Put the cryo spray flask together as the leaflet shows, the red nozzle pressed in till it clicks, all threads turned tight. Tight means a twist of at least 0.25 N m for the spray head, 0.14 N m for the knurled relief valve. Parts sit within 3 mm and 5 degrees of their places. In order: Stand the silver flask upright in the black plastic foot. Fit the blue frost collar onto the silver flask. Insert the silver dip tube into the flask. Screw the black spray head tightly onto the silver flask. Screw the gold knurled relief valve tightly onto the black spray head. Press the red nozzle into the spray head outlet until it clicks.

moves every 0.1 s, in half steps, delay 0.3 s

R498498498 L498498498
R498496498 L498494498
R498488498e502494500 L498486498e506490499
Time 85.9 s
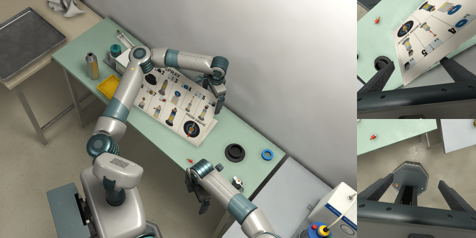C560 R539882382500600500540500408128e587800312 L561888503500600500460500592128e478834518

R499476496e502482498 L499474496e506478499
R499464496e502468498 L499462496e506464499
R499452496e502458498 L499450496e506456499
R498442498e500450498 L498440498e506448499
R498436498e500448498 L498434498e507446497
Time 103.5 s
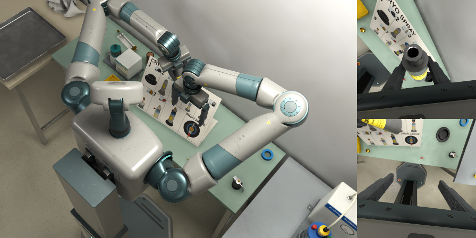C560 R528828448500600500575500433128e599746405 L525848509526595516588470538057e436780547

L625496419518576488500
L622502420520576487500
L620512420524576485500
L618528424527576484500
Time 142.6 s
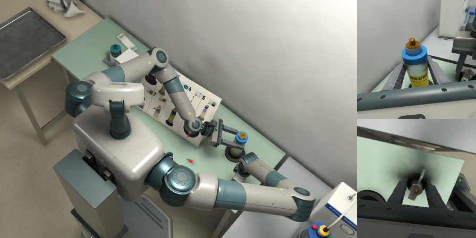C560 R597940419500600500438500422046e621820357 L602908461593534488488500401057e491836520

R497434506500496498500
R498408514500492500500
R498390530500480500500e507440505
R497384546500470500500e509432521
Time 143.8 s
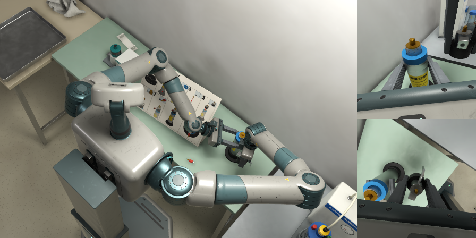C560 R597901436500600500470500405046e623800362 L602908461593534488488500401057e491836520

R497438589500450500500e488466583
R499476595500450500500e487492591
R499506581500460500500
R498518558500472500500
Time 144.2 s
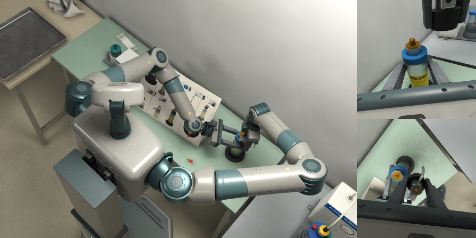C560 R598883448500600500495500400046e623789370 L602908461593534488488500401057e491836520

R497516532
R496506514502494498500
hold
R496498499
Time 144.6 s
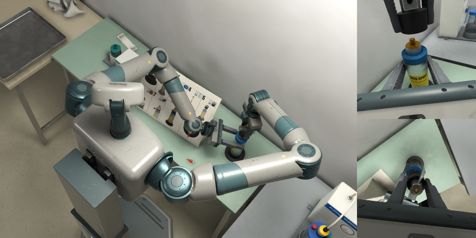C560 R598884461499600499517499402046e621789383 L602908461593534488488500401057e491836519

hold
hold
hold
hold
R496498499
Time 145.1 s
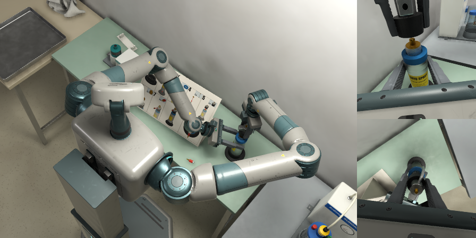C560 R598885462500600500519500402046e621790384 L602908461593534488488500401057e491836520

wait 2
R498500500
R498504500
R500506500
R500508500
R500512500
R498516500
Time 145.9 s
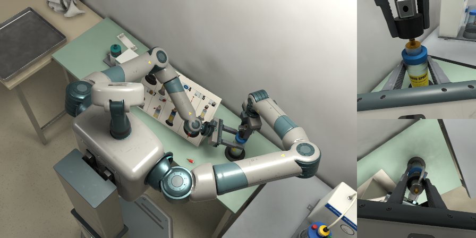C560 R598885462500600500519500402046e621790385 L602908461593534488488500401057e491836520

R498524500
R496528499
R496526499
R496520499
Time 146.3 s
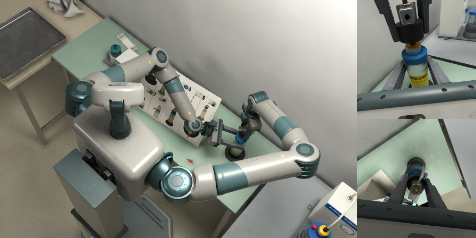C560 R598888462500600500519500402046e621791385 L602908461593534488488500401057e491836520

hold
R498504500
hold
R498502500
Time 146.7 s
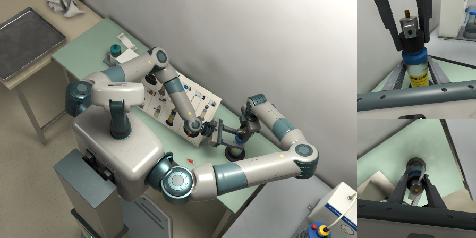C560 R598893462500600500519500402046e621794386 L602908461593534488487500401058e491836520

hold
hold
R498502500500548500500e500498502
R498502498500596500500
R496502497500632500500
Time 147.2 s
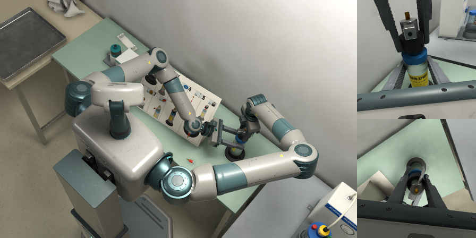C560 R598893462500600500519500402046e621794386 L602908461593534488487500401057e491836519

R496502497500644500500
R496502497500648500500e500504502
R496502497500650500500
R496502497500648500500
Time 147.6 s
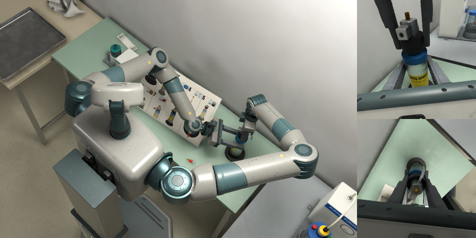C560 R598893462500600500468500405046e621794386 L602908461593534488487500401057e491836519

R494502497500646500500
R494500499500644500500e500502502
R494500499500644500500
R494500499500646500500
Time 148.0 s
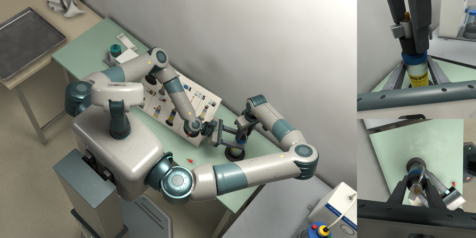C560 R598893462500600500408500461046e621795385 L602908461593534488487500401057e491836519

R494500499500646500500e499506506
R496500501500648500500
R496500501500648500500e499506506
R496500501500650500500
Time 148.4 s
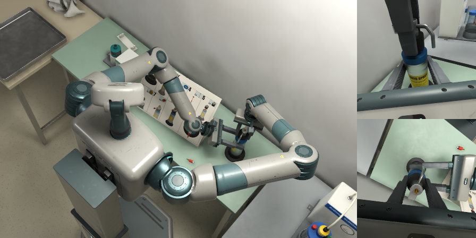C560 R598893462500600500409500542046e621795385 L602908461593534488487500401057e491836519

R496500501500650500500e499506506
R498500502500648500500
R498500502500648502500e497502508
R498500502500648502500
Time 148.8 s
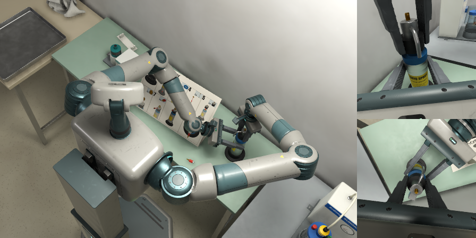C560 R597893462500600500473500596046e621795385 L602908461593534488487500401057e491836519

R498500502500646500500
R498500502500610500500
R498500502500564500500
hold
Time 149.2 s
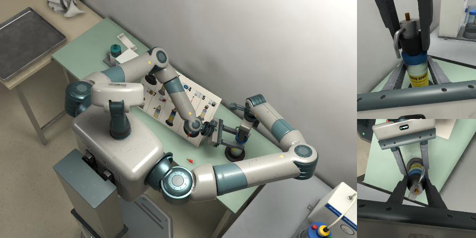C560 R597893462500600500563500578046e621796386 L602908461593535488487500401057e491836520

hold
hold
hold
R496500499500500500540
